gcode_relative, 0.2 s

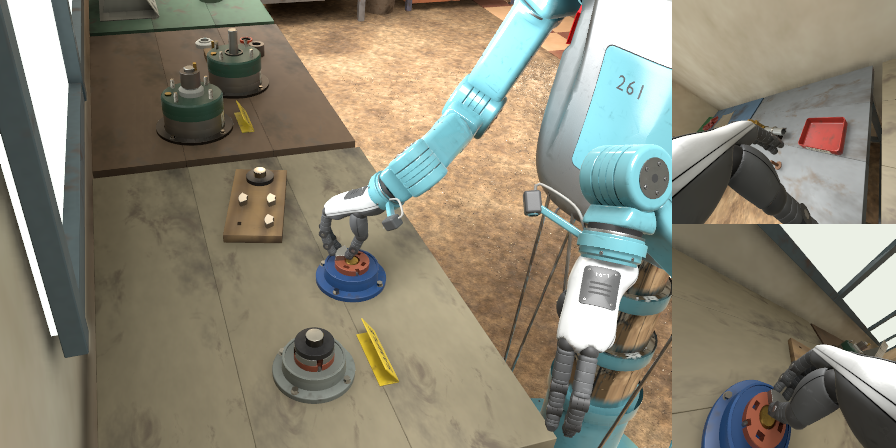R 398 -315 58, 2 -5 -100, 46 -89 5, 12, tips 15 33 124, 22 61 125, 4 60 125. L 464 166 221, 0 0 -100, -81 -59 0, 96, tips 15 12 123, 21 -106 124, 4 -106 125. Base. Camera 958 412 760, -49 -65 -58, -81 58 3

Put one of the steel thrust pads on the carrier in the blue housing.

T1 G91 G1 X0.1 Y-0.2 Z1.2 A0.0 B0.0 C0.0 S15.5
T1 M100 (thumb) -1.0 -2.4 -0.1
T1 M100 (index) 0.1 3.4 0.0
T1 M100 (middle) -0.1 3.4 0.4
